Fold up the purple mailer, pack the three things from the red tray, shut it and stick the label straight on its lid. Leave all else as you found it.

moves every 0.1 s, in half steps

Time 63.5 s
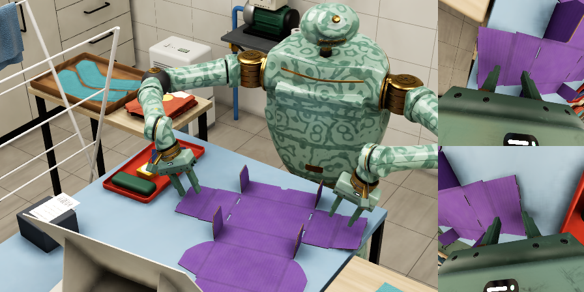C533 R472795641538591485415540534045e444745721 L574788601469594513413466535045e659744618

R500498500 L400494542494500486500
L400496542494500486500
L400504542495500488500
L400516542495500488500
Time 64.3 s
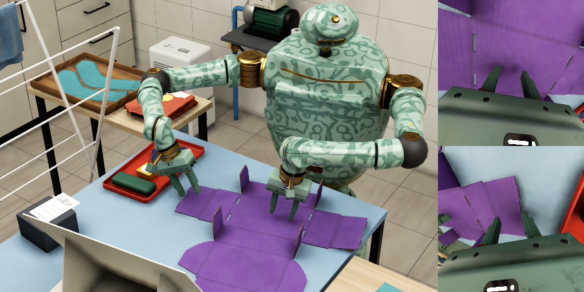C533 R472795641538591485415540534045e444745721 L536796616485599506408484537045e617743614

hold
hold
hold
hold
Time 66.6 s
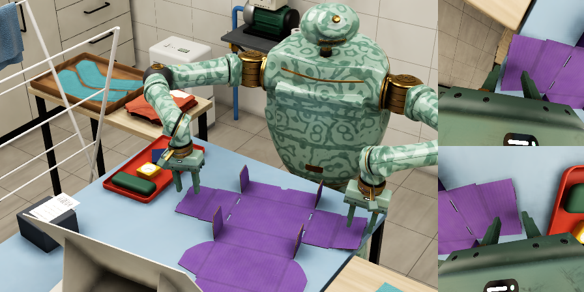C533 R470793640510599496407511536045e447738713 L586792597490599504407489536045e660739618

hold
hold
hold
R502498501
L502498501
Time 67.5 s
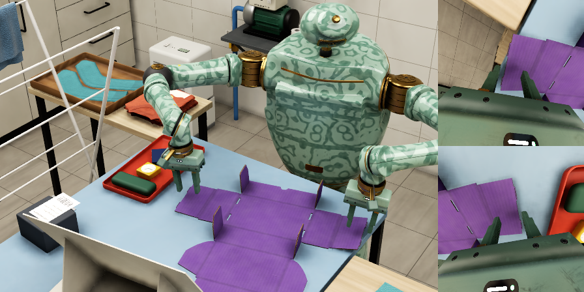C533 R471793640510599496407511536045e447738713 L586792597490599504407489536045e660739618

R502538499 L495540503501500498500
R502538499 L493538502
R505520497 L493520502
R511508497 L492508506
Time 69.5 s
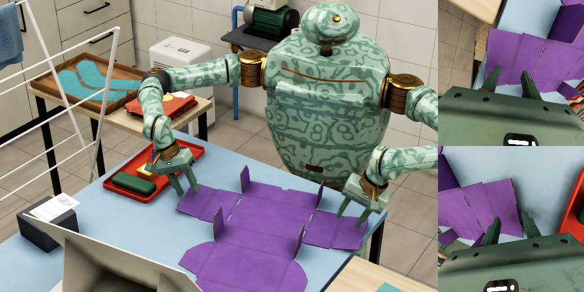C533 R471794640537592485415540534045e444745721 L575788601467594513413465534045e663743620

L398496541494500486500
L398494541494500486500
L400496542494500486500
L400504542495500488500
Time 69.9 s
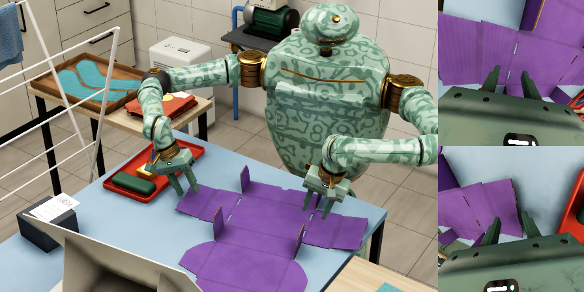C533 R471794640537592486415540534045e444745721 L557788608477597510410475535045e642740613

L401516540495500488500
L406534537496500491500
L417546534496500493500
L450534521
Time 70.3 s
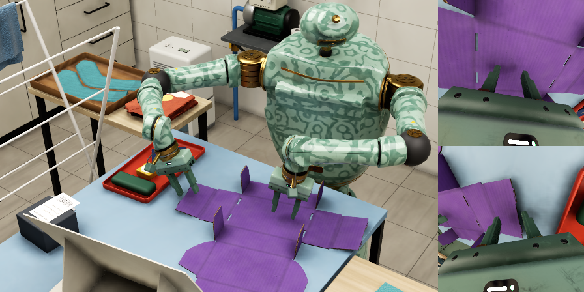C533 R471794640537592486415540534045e444745721 L537794616484599507408483536045e619741614

L483514508
hold
hold
hold
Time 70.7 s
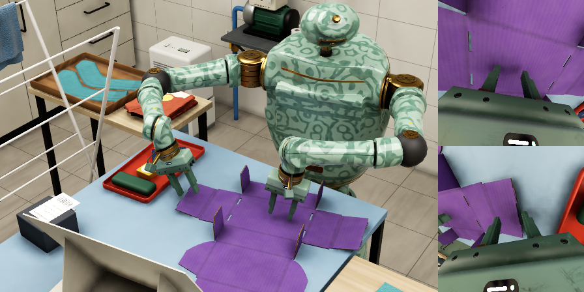C533 R471794640537592485415540534045e444745721 L535796616484599506408483536045e616742614

hold
R500500500
R498500501
hold
hold
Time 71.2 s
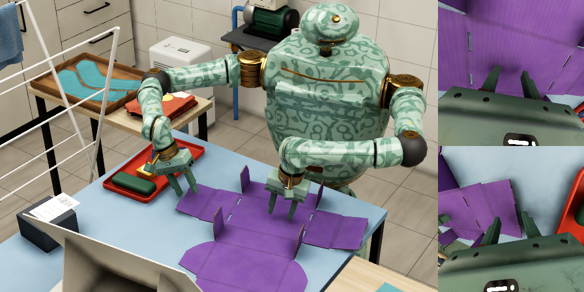C533 R470794640537592485415540534045e444745721 L535796616484599506408483536045e616742614

hold
R506504500499498498500 L504506499
R509508498 L507512498
R507510498 L505514497
R505506497 L502508499
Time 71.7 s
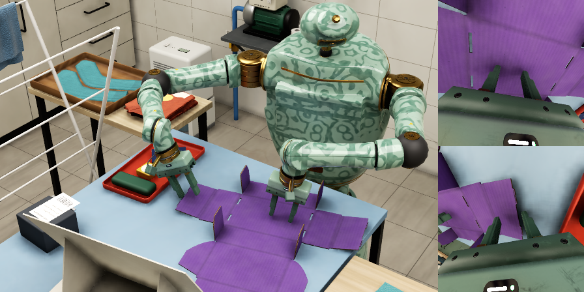C533 R471796640538591485415541533045e444746721 L536797616484599506408483536044e617743614

R509502496499500498500
R516498494498500493500
R516488494494500484500
R512476495490500476500
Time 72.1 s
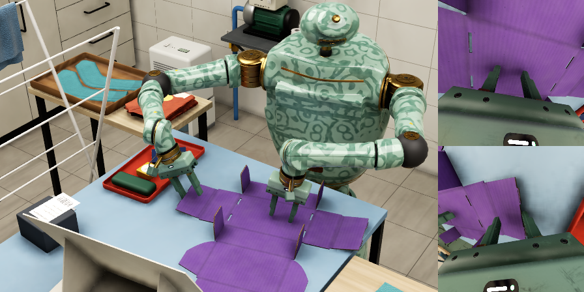C533 R473796639541590484416544532046e444747721 L536797616484599506408483536045e617743614

R514470494488500469500 L500508500
R521470494486500469500
R530474490489500474500e500508508
R537474486492500479500e501502498
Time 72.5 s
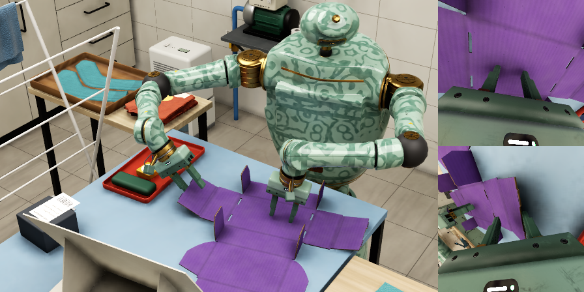C533 R477790638560577476429564528045e444749723 L536798616485599506408484536045e617742614

R536460485494500484500
R533444487497500489500
R540430485
R552430480
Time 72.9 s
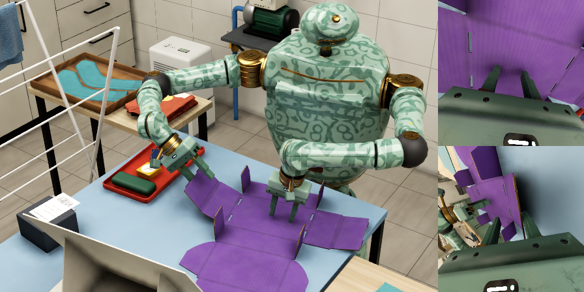C533 R484781635566571474434571526045e444747721 L536798616485599506408484536045e617742614

R568436474
R580448469
R587464467
R587480467
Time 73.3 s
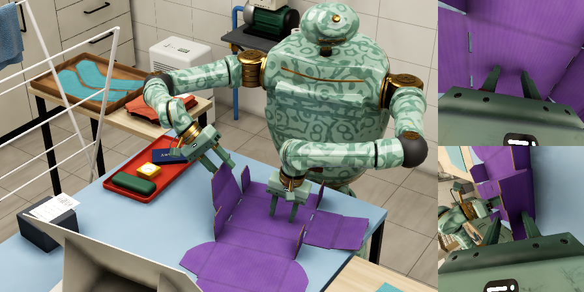C533 R501768629566571475434571526045e447744711 L536798616485599506408484536045e617742614

R575498472
R559502478
R524486490501500504500
R491460504503500511500
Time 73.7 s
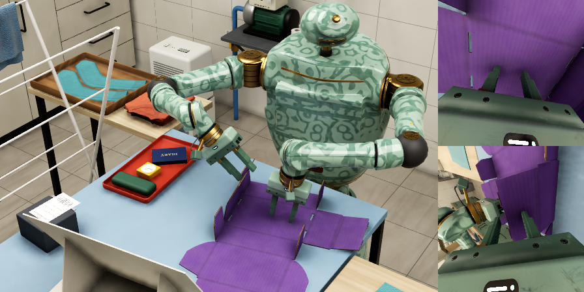C533 R513767624565572475433570526045e450743704 L536798616485599506408484536045e617742614

R469432512506500521500
R465426513512504524500 L500500500
R486462504524524519500 L509466496501500502500
R510512495532548511500 L524432490501500504500
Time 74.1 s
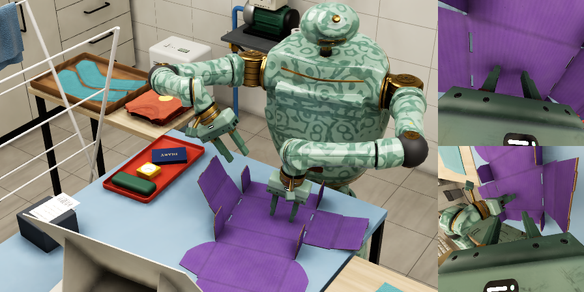C533 R507755626553582479427557537045e452731702 L537795616485599506408483536045e618741614

R526536491538560507500 L554438480502500507500
R528538489538564505500 L582468470502500507500
R528542489538566505500 L599490462504500507500
R528544489536564506500 L601496461504500507500
